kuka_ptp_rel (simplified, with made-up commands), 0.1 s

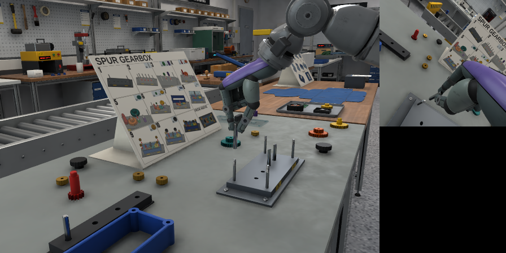R joints -37 112 93 -11 -76 17, 573 377 984, 1 1 -100, 94 34 1, 0, tips 15 41 122, 17 59 122, 7 33 71, -8 28 64, -17 31 57. Torso joints 467. Base. Camera 161 812 1137, 77 -59 -25, -61 -79 -2

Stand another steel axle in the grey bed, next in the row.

PTP_REL {A1 1.62, A2 -0.30, A3 -14.4, A4 0.97, A5 0.53, A6 -1.49}
